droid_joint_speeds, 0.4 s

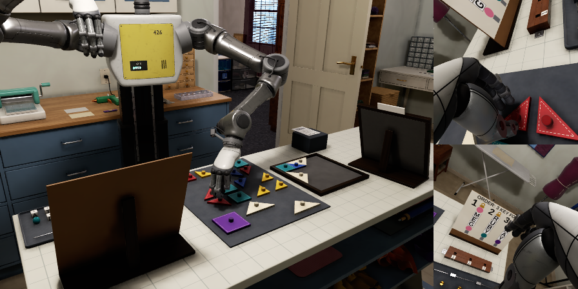R joints 72 72 -29 115 -102 102 -126, 531 -240 1318, 0 0 -100, 100 0 0, 104, tips 9 -10 133, 25 112 135, 7 113 135, -11 113 131. L joints 61 45 -90 97 41 -32 43, 655 91 867, 0 0 -100, -71 71 0, 24, tips 15 -31 134, 25 -71 136, 6 -71 135, -11 -43 71. Torso joints 826. Base. Camera 1603 -327 1423, -86 37 -35, 39 92 0

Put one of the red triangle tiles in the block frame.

[0.00, 0.00, 0.00, 0.00, 0.00, 0.00, 0.00, 0.00, 0.000, 0.000, 0.000, 0.000, 0.000, 0.000, 0.000, 0.000, 0.000, 0.000, 0.000, 0.000, -0.03, -0.02, 0.00, -0.04, -0.01, 0.02, -0.01, 0.81, 0.004, -0.010, 0.000, 0.000, 0.013, 0.000, 0.000, 0.010, 0.000, 0.000, 0.000, 0.000, 0.000, 0.000, 0.000, 0.000]
